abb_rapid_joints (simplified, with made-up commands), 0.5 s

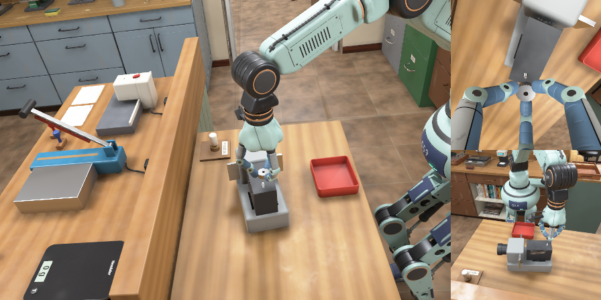R joints -22 38 63 -4 71 -153, 565 220 989, 1 -1 -100, -100 8 -1, 21, tips 0 -19 146, 17 8 146, -15 9 145. Torso joints 245. Base. Camera 603 901 1594, 5 -79 -61, -99 4 -13
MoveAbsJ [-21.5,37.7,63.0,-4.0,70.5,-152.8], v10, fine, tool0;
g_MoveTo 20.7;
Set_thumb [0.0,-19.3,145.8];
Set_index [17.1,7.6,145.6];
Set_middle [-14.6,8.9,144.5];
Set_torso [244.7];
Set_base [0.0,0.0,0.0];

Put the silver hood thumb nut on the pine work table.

MoveAbsJ [-28.1,40.8,65.4,-5.0,65.5,-86.4], v200, fine, tool0;
g_MoveTo 5.3;
Set_thumb [0.0,-5.7,139.8];
Set_index [-0.3,-1.6,135.5];
Set_middle [-0.8,0.8,137.1];
Set_base [-0.1,-0.1,0.0];
